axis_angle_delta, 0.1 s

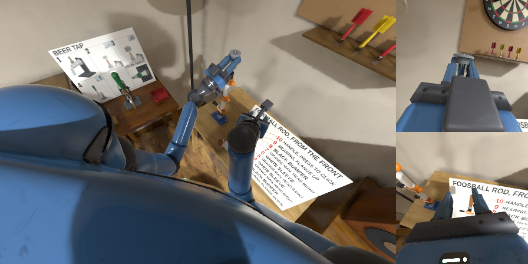R 468 -65 296, 84 -22 -50, -17 -98 13, 46. L 622 104 411, 74 -45 50, -52 -85 0, 26. Base. Camera 90 27 731, 44 20 -87, 41 -91 0

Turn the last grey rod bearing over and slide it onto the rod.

right position: 0.0 0.0 0.0
left position: 0.0 0.0 -2.0; rotation: 0.72 0.22 -0.66 0.1; gripper: 0.0
base: 0.0 0.0 0.0
